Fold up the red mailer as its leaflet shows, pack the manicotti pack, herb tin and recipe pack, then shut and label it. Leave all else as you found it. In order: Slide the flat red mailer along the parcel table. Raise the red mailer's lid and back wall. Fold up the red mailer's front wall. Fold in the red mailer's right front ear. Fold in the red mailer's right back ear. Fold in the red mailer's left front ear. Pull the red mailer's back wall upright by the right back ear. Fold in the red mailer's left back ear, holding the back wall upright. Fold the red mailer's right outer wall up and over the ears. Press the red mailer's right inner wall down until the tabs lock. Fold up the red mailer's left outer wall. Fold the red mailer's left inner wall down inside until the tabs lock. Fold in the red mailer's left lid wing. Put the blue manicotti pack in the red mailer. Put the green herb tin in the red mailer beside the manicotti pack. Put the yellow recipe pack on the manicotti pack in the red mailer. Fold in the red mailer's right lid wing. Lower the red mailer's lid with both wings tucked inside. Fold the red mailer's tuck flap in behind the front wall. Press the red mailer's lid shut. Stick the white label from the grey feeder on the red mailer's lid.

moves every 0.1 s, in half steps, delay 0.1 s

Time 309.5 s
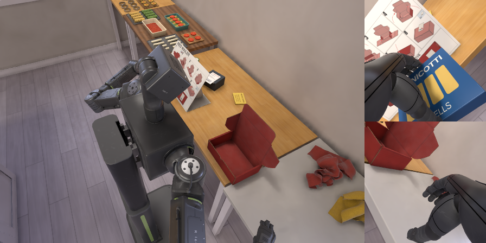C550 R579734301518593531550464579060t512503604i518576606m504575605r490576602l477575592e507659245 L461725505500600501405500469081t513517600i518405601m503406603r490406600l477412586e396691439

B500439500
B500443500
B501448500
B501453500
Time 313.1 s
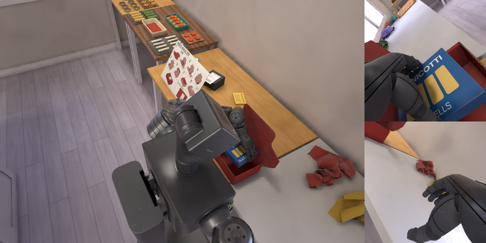C550 R602734261518593531550464579060t512503604i518576606m504575605r490576602l477575592e527659208 L574731400502600496446505584081t513517600i518405601m503406603r490406600l477412586e491696440

L498498502500500498500
hold
L500502500
L494528497500506498500
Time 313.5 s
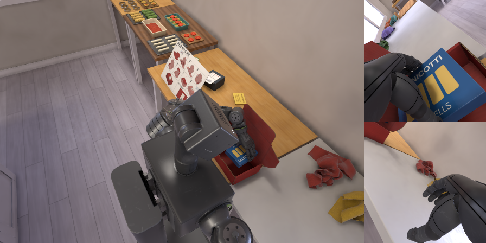C550 R601734261518593531550464579060t512503604i518576606m504575605r490576602l477575592e527659208 L574731400502600496446505584081t513517600i518405601m503406603r490406600l477412586e491696440

L491560492500512500500
L491584492500512500500
L495592495
L496582499
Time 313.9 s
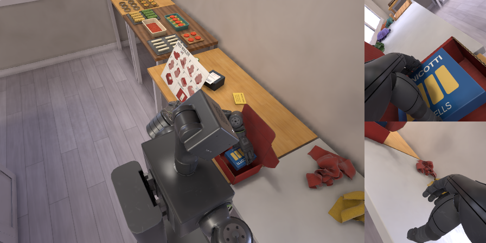C550 R601734261518593531550464579060t512503604i518576606m504575605r490576602l477575592e527659208 L573741399502600495451505587081t513517600i518405601m503406603r490406600l477412586e491701437

L496566499
L496550499
L496540499
L498526502m501507501r500507503
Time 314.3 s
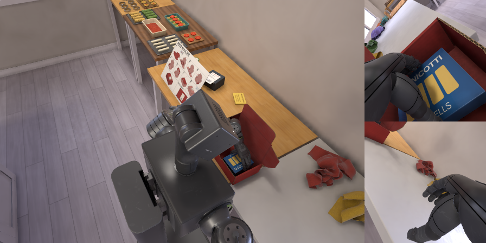C550 R601734261518593531550464579060t512503604i518576606m504575605r490576602l477575592e527659208 L573753398502600495451505587081t513517600i518405601m503406603r490406600l477412586e491704435

Lt501491503i500515504m501505501r500506502
Lt499497501i500505502m500502500r500502501
Lt499500500i500499500m500499500r500500499
Lt499501499i500499499m500499499r500499499l500499499
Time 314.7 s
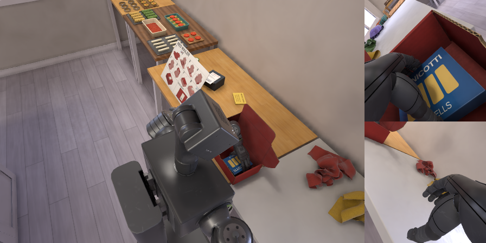C550 R601734261518593531550464579060t512503604i518576606m504575605r490576602l477575592e527659208 L573756399502600495451505587081t514518599i518402600m504404603r490405599l477412586e491705434

Lt498501499i500499499m500499499r500498499l500498498
Lt498502499i500499499m500498498r500498499
Lt499503498i500496497m500494496r500495497l499492494
Lt504509494i500492494m500491493r500491493l499488490
Lt500507493i500494495
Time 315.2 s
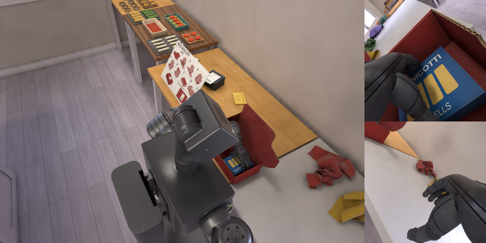C550 R601734261518593531550464579060t512503604i518576606m504575605r490576602l477575592e527659208 L573756399502600496451505587081t513522598i518400598m504400599r490401597l477410584e491705434

Lt498503496i500497497m500496497r500495496
Lt498499500r500499499
Li500500501l499497497
Ll499497497
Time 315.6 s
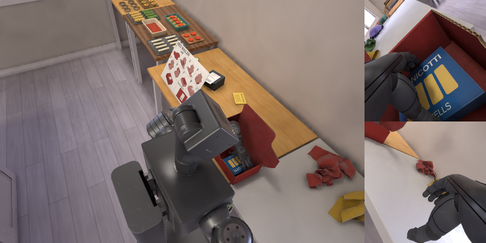C550 R601734261518593531550464579060t512503604i518576606m504575605r490576602l477575592e527659208 L573756399502600496451505587081t513526594i518395594m504394595r490395592l476402578e491705434

hold
Li500501500l499497497
Ll499497497
Ll499497497
hold
hold
L496498501
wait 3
L496462499
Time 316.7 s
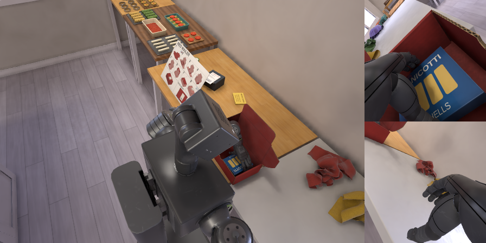C550 R601734261518593531550464579060t512503604i518576606m504575605r490576602l477575592e527659208 L573756399502600496451505587081t513526594i518396594m504394595r490395592l476399575e491705434

L494422501
L481388503
L462382507
L435398533500490500500
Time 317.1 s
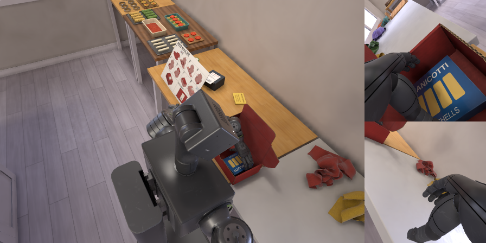C550 R601734261518593531550464579060t512503604i518576606m504575605r490576602l477575592e527659208 L572743399503600496451505587081t513526594i518396594m504394595r490395592l476399575e488699439

L410420563500480502500
L394448593500468502500
L391470611500460502500
L389482620500456502500
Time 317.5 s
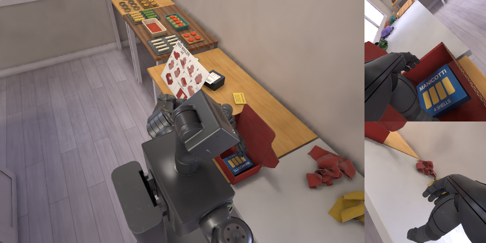C550 R601734261518593531550464579060t512503604i518576606m504575605r490576602l477575592e527659208 L557729410503600497440505580081t513526594i518396594m504394595r490395592l476399575e468686446

L389486620500454502500
L386488616500450502500
L385488609499448504500t500497502i500502502m500503502r500502502l501503503e427292489
L379490606501444504500t500493505i500508506m500509506r500507506l501508507e450306473
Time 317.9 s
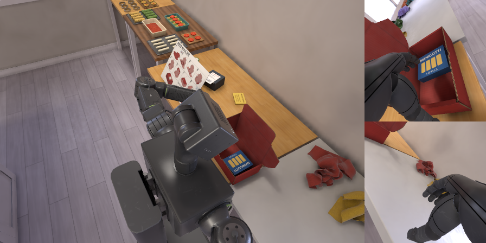C550 R601733261518593531550464579060t512503604i518576606m504575605r490576602l477575592e527659208 L537727430503600496420505560081t513526594i518396594m504394595r490395592l476399575e448655447

L374490605503438505500t500488507i500512508m500512508r500511508l501511509e447344454
L366492600503432505500t500490506i500513508m500512508r500512508l500511508
L360492593503430505500i500513506m500512505r500513505l500508506e423432431
L357492584501430504500t500496502i500507503m500506502r500506503l500504503e412464425
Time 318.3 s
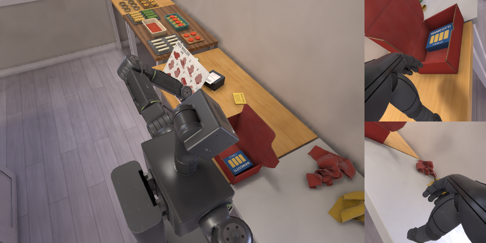C550 R601734261518593531550464579060t512503604i518576606m504575605r490576602l477575592e527659208 L516726448502600498404502527081t513515601i518407603m504407604r490406601l477411585e438633438

L356494576501428504500t500496502i500505502m500505501r500505501e410488421
L359496572502428502500t500495502r500503500l500501501e417496420
L366498566500432502500m500502500e432500427
L406500546500452502500t500496501e461500455
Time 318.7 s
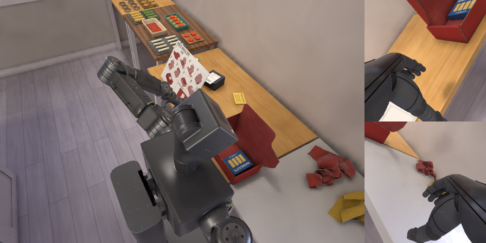C550 R601733261518593531550464579060t512503604i518576606m504575605r490576602l477575592e527659208 L491725462501600500401501484081t513510603i518414605m504413605r490414602l477414587e423632424

Lt500499500e483500479
Lt500499501
hold
L502498500500500502500
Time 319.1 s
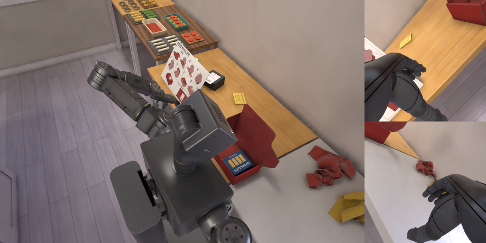C550 R601733261518593531550464579060t512503604i518576606m504575605r490576602l477575592e527659208 L482725466500600500405501468081t513508604i518415605m504414605r490414602l477416588e421632421

hold
hold
hold
B500502499
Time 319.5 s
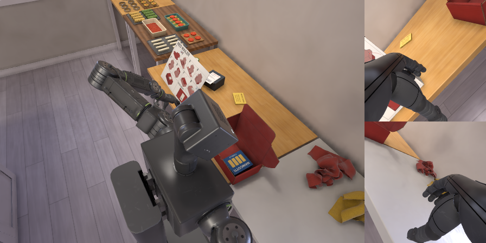C550 R601733261518593531550464579060t512503604i518576606m504575605r490576602l477575592e527659208 L482724466500600500405500468080t513507604i518415605m504414605r490414602l477416588e421631422

B499507498
B498512497
B497517495
L497504504 B497521494
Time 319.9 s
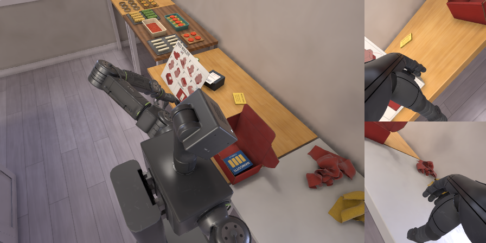C550 R599734263518593531550464578060t512503604i518576606m504575605r490576602l477575592e523659211 L481724468500600500405500469080t513507604i518415605m504414605r490414602l477416588e420631426

B496526492
L500502502 B495531491
B494535490
B494539489
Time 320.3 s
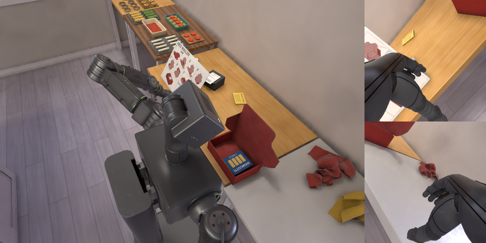C550 R590734270519593531552464577060t512503604i518576606m504575605r490576602l477575592e513659220 L478724478500600500404500471080t513507604i518415605m504414605r490414602l477416588e415631438

B494543487
B493548486
B492552485
B492555484
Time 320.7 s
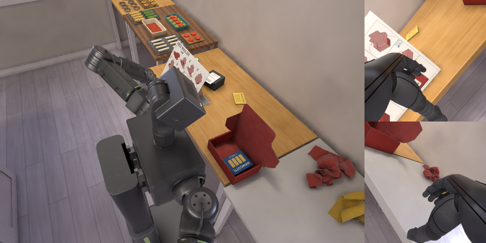C550 R577734281520593530555464575060t512503604i518576606m504575605r490576602l477575592e497659235 L472724493500600500403500475080t513507604i518415605m504414605r490414602l477416588e408631456

B492558483
B491561482
B491563481
B491566481
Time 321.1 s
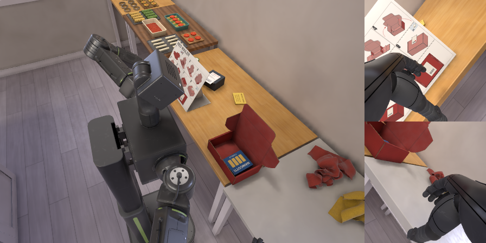C550 R560734297522593529559464572060t512503604i518576606m504575605r490576602l477575592e478659255 L466725514500600500402500480080t513507604i518415605m504414605r490414602l477416588e400631481

B490568480
B489570480
B489571479
B490573479
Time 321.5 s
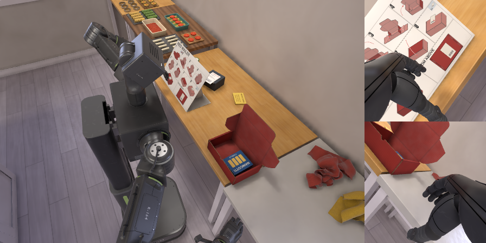C550 R541733316524593528563464569060t512503604i518576606m504575605r490576602l477575592e456659280 L460725539500600500401500485080t513507604i518415605m504414605r490414602l477416588e392631510

B490574478
B490574478
B489574478
B489574479
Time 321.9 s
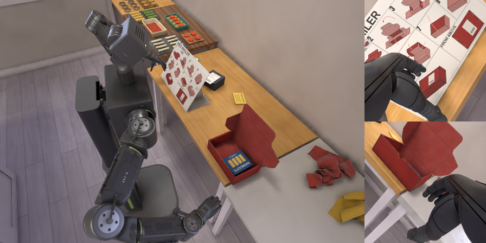C550 R523733338525593526567464565060t512503604i518576606m504575605r490576602l477575592e435659307 L456725565500600500400500492080t513507604i518415605m504414605r490414602l477416588e386631541

B489574479
B490573479
B490572479
B490571479
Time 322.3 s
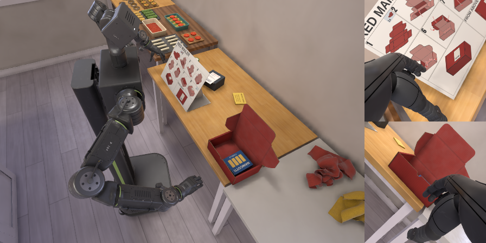C550 R505733361527593524571464560060t512503604i518576606m504575605r490576602l477575592e417659336 L452725592500600500400500498080t513507604i518415605m504414605r490414602l477416588e381631572

B490569479
B491567480
B491564482
B491562482
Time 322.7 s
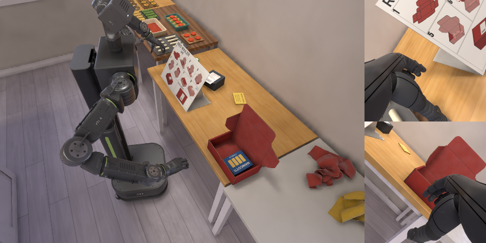C550 R490733384528593523574464556060t512503604i518576606m504575605r490576602l477575592e401659363 L451725618500600500400500504080t513507604i518415605m504414605r490414602l477416588e379631601

B491559483
B491555484
B492552485
B493549485
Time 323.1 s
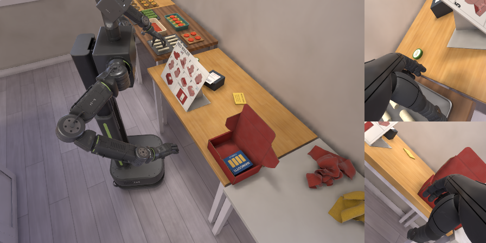C550 R479733404529593521577464552060t512503604i518576606m504575605r490576602l477575592e389659386 L451725639500600500400500509080t513507604i518415605m504414605r490414602l477416588e378631625

B494545487
B494540488
B494536489
B495532490
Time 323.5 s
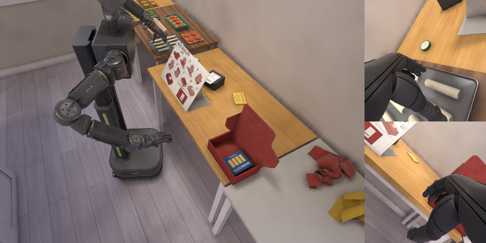C550 R471733419530593520579464549060t512503604i518576606m504575605r490576602l477575592e380659404 L453725655500600500401500512080t513507604i518415605m504414605r490414602l477416588e379631643

B496527492
B497523494
B497518495
B498513496
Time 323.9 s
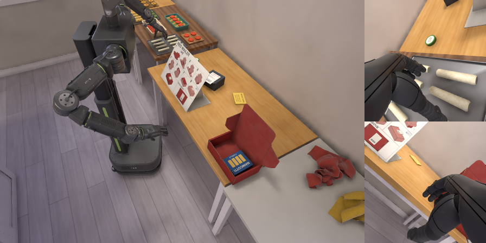C550 R467733428531593519580464548060t512503604i518576606m504575605r490576602l477575592e376659414 L453725665500600500401500515080t513507604i518415605m504414605r490414602l477416588e379631653

B498508498
hold
hold
hold
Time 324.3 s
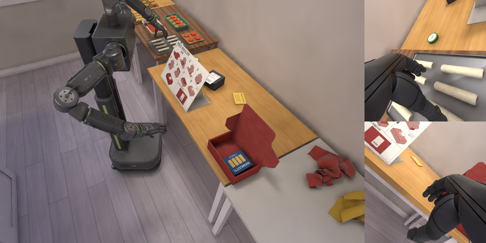C550 R465733431531593519580464547060t512503604i518576606m504575605r490576602l477575592e375659416 L453725667500600500401500515080t513507604i518415605m504414605r490414602l477416588e379631655

hold
hold
hold
R527496521497506506500t501498500i500502500m500502500r500502500l500504499e521490487 L549500486500494500500
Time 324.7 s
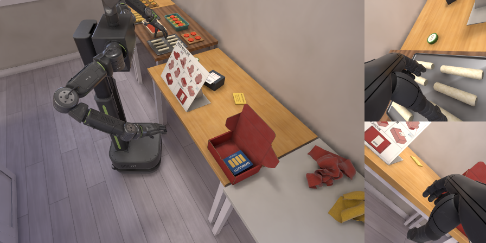C550 R466733430531593519580464547060t512503604i518576606m504575605r490576602l477575592e375659416 L453725667500600500401500515080t513507604i518415605m504414605r490414602l477416588e379631655

R552492538494512513500t501492500i500508500m500508500r500508500l500506498e552476473 L597498469500488500500
R570488551493516517500t500487499i500512499m500513500r500513500l500509496 L630500456500486500500
R574488550493516517500m500512500l500508496 L634502453500486498500
R565490546494516513500t500493499i500506499l499507496 L620504454498486498500
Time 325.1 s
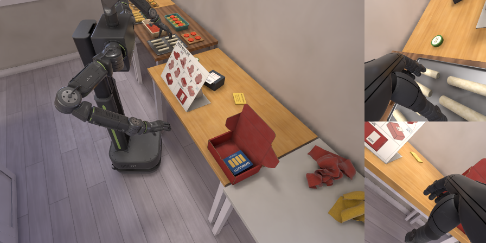C550 R473732436525596514586472543079t513494604i518586605m504585605r489586602l477582589e387652411 L468724662499600501400499509080t513507604i518415605m504414605r490414602l477416588e401625659

R551490542496512509500r500502500 L599502459499488496500
R542492538497510508500r500501500 L583502466499490496500
R536492535497510508500 L574500471501492496500e604482476
R538492535497510508500 L578502473500492498500e609484469
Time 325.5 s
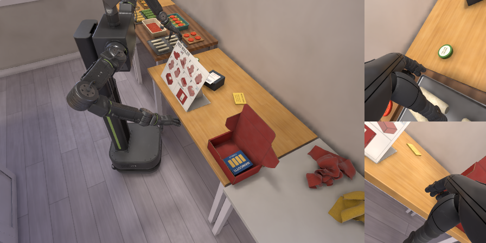C550 R483731443519598510591479537081t513489603i518588605m504590605r489590602l477585587e406642408 L486725656500600500400500502080t513507604i518415605m504414605r490414602l477416588e422620657

R545492534496512509500e598460507 L585506468500490498500e619486458
R549492535496512511500e611452516 L591508466498490498500e616494454
R554492538494514513500e636436534 L598520461498488498500e619510448
R561490547494514513500e662422561 L605536458498488498500
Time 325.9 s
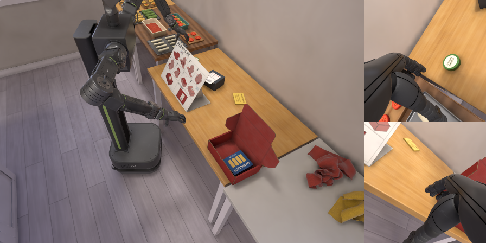C550 R490729448513599506594486530081t513489603i518588605m504590605r489590602l477585587e424633410 L501726651500600500400500496080t513507604i518415605m504414605r490414602l477416588e443619649

R567490559496514513500e684412598 L610556453500486498500
R573490568495514515500e690410640 L615572449501486496500
R564492562498512514500e657428644 L598568454501488496500
R539494544498508510500e594458600 L560544470
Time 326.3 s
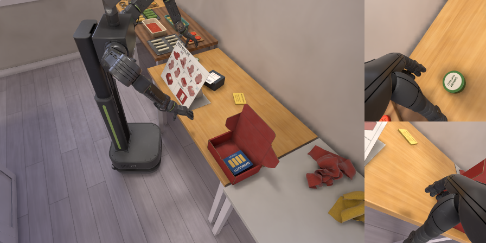C550 R502728457504600501598496522081t513489603i518588605m504590605r489590602l477585587e455618431 L520736643501600501401501488080t513507604i518415605m504414605r490414602l477416588e464628637

Re539484545 L523516486
hold
hold
L498498500500500500500
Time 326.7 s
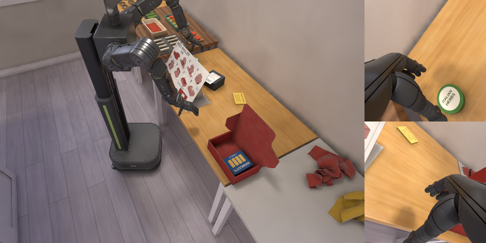C550 R505727461501600500598499519081t513489603i518588605m504590605r489590602l477585587e460615437 L525740640502600500401502486080t513507604i518415605m504414605r490414602l477416588e467631635

hold
hold
L498498502
L496496499
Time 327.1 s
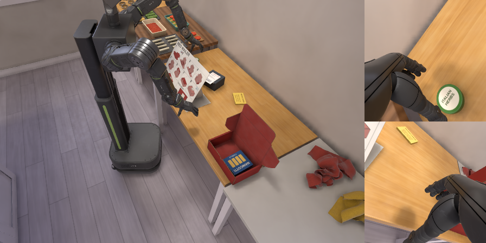C550 R506727461501600500598499519081t513489603i518588605m504590605r489590602l477585587e460615436 L526740640501600500401501486080t513507604i518415605m504414605r490414602l477416588e467631635

hold
R494498497
hold
hold
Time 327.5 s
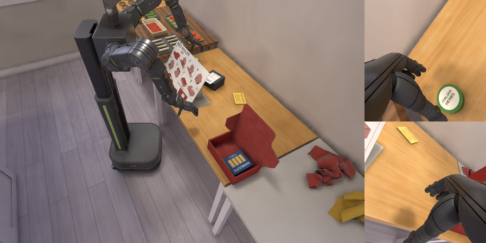C550 R505727460501600500598499519081t513489603i518588605m504590605r489590602l477585587e459615436 L525740640502600500401502486080t513507604i518415605m504414605r490414602l477416588e467631635

hold
R496502499 L498500500
R496512499e502514500 L498510500e500514500
R498528500e502530502 L498528500e500532500
R498546500e502548502 L498546500e500550500
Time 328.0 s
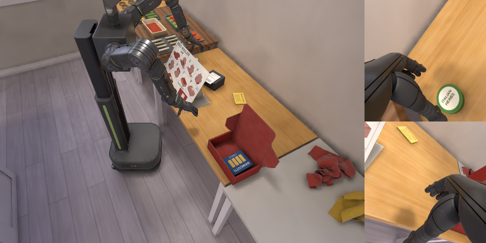C550 R505728460501600500598499519081t513489603i518588605m504590605r489590602l477585587e459617436 L526741640502600500401502486080t513507604i518415605m504414605r490414602l477416588e467633635

R500558500e504560501 L498560500e502562500
R498564500e506564499 L498564500e504566501
R498560500e506562499 L498560500e504562501
R498552500e504554501 L498552500e502556498
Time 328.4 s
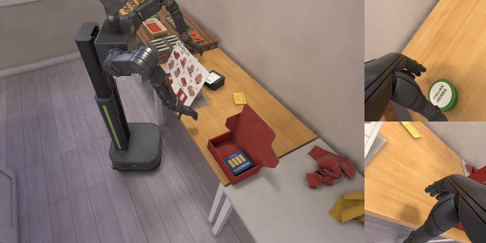C550 R505739460501600500598499519081t513489603i518588605m504590605r489590602l477585587e460628436 L526752640501600500401501486080t513507604i518415605m504414605r490414602l477416588e468644635

R498544500e500548502 L498544500e500548498
R498534500e495538503 L498532500e498538498
hold
hold
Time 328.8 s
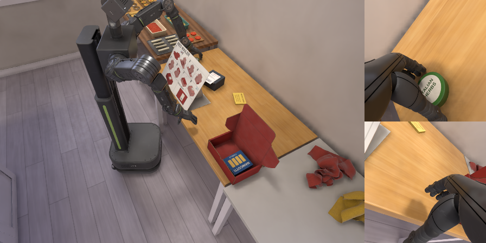C550 R505746460501600500598499519081t513489603i518588605m504590605r489590602l477585587e459635436 L526759640501600500401502486080t513507604i518415605m504414605r490414602l477416588e467650635

hold
hold
hold
Lt500498500i500502500m500504500r500504500l500503502
L498500502t500497500i500503500m500505500r500505500l500504502
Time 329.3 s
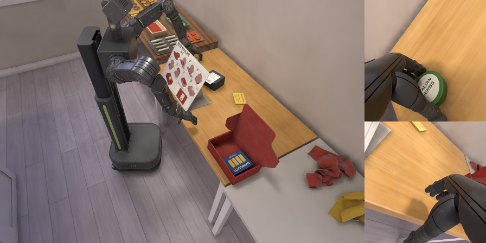C550 R505747460501600500598499519081t513489603i518588605m504590605r489590602l477585587e459635436 L526759640501600500401502486079t513507604i518415606m504415605r490415602l477416588e467650635

Lm500505500r500505500l500504502
Li500504499m500505500r500505500l500503501
Lm500505500r500505500l500504502
Li500504500m500505500r500505500
